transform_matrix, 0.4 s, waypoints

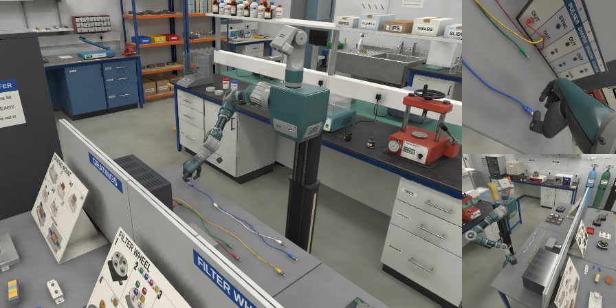R 325 -398 38, 1 -27 -96, 100 0 1, 12, tips 18 28 107, 18 66 108, 7 43 74, -10 40 66, -21 39 59. Base. Camera 1210 961 946, -59 -69 -42, -77 64 1
matrix: 0.001 1.000 0.012 0.325 0.963 0.002 -0.269 -0.398 -0.269 0.012 -0.963 0.038; gripper: 0.012; thumb: 0.018 0.028 0.107; index: 0.018 0.066 0.108; middle: 0.007 0.043 0.074; ring: -0.010 0.040 0.066; little: -0.021 0.039 0.059
base: 0.000 0.000 0.000

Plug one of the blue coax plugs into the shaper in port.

matrix: 0.003 1.000 0.011 0.320 0.963 0.000 -0.269 -0.404 -0.269 0.011 -0.963 -0.007; gripper: 0.011; thumb: 0.018 0.029 0.107; index: 0.018 0.064 0.108; ring: -0.010 0.041 0.065
